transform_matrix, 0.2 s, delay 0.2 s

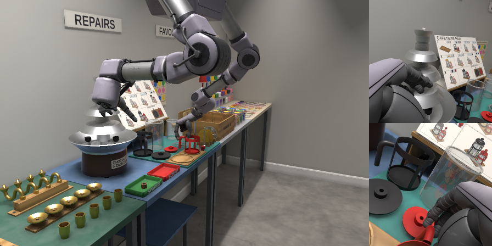R 205 -394 85, 2 12 -99, 100 7 3, 26, tips 15 23 124, 22 68 126, 5 61 125, -12 43 55, -28 40 51. L 201 82 302, -6 -73 -68, -92 31 -25, 96, tips 15 11 123, 26 -103 125, 5 -104 125, -16 -104 122, -40 -101 104. Base. Camera -452 935 513, 43 -88 -23, -90 -44 1
right matrix: -0.075 0.997 0.024 0.205 0.990 0.072 0.125 -0.394 0.123 0.033 -0.992 0.085; gripper: 0.026; thumb: 0.015 0.023 0.124; index: 0.022 0.068 0.126; middle: 0.005 0.061 0.125; ring: -0.012 0.043 0.055; little: -0.028 0.040 0.051
left matrix: -0.396 -0.916 -0.060 0.201 -0.608 0.311 -0.731 0.082 0.688 -0.253 -0.680 0.302; gripper: 0.096; thumb: 0.015 0.011 0.123; index: 0.026 -0.103 0.125; middle: 0.005 -0.104 0.125; ring: -0.016 -0.104 0.122; little: -0.040 -0.101 0.104
base: 0.000 0.000 0.000

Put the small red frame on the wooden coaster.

right matrix: -0.071 0.997 -0.001 0.206 0.989 0.071 0.127 -0.394 0.127 0.008 -0.992 0.082; gripper: 0.012; thumb: 0.015 0.024 0.124; index: 0.022 0.067 0.126; ring: -0.012 0.042 0.056; little: -0.027 0.040 0.051
left matrix: -0.396 -0.916 -0.060 0.200 -0.607 0.311 -0.731 0.082 0.689 -0.253 -0.679 0.302; thumb: 0.015 0.011 0.124; index: 0.026 -0.104 0.125; little: -0.039 -0.102 0.104
